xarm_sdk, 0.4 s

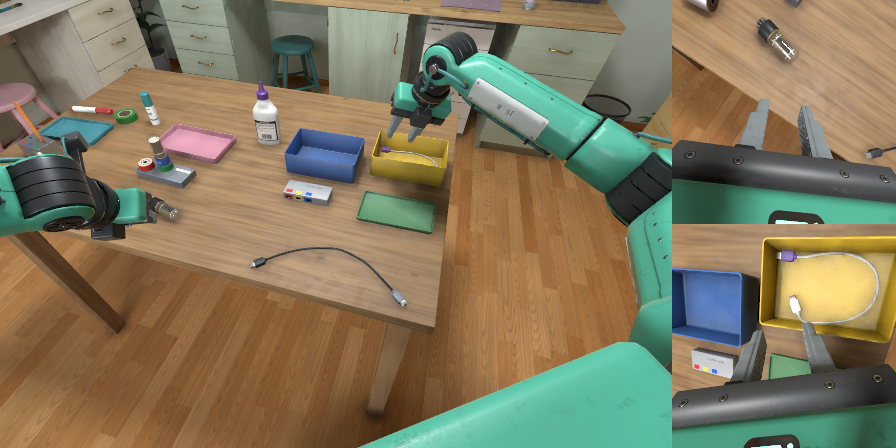R 727 -387 132, 37 12 -92, -31 -92 -24, 40. L 643 169 127, 56 -11 -82, -19 -98 1, 32. Camera 131 -26 577, 64 -22 -74, -32 -95 0
right.set_servo_cartesian([727.2, -386.8, 132.5, -165.4, -17.9, -23.2])
right.set_gripper_position(309)
left.set_servo_cartesian([642.9, 168.7, 126.7, 179.6, -35.0, -10.6])
left.set_gripper_position(247)

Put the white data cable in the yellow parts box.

right.set_servo_cartesian([694.4, -379.7, 152.1, -165.3, -17.6, -23.1])
left.set_servo_cartesian([642.5, 168.8, 127.1, 179.6, -35.1, -10.5])
